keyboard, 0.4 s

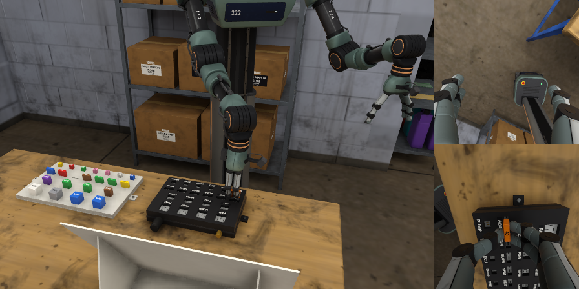R 60 617 832, -3 100 0, -26 -1 -97, 4, tips 0 -10 145, 12 11 146, -12 11 146. L 578 475 1059, 0 100 0, -97 0 -24, 126, tips 0 75 145, 12 -74 147, -12 -74 147. Base. Camera 678, 1 48 87, 100 -1 0

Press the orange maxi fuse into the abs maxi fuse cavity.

R> a2 f1 x4
